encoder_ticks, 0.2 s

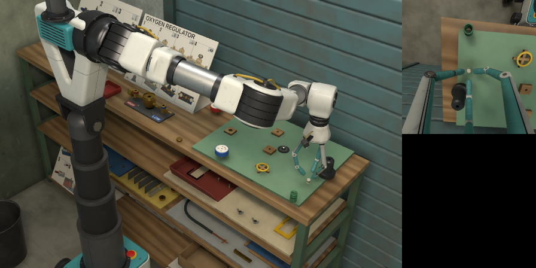R joints 49 82 -72 96 81 -67 -48, 435 -594 905, 0 0 -100, 45 89 0, 26, tips 0 -19 199, 17 10 199, -17 9 199. Torso joints 498. Base. Camera -761 -1120 1971, 62 52 -59, 64 -77 1
2604,2980,1226,3145,2970,1280,1507,26,0,-19,199,17,10,199,-17,9,199,498,0,0,2048

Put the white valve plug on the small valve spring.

2594,2975,1221,3138,2966,1294,1508,26,0,-19,199,17,9,199,-17,9,199,498,0,0,2048
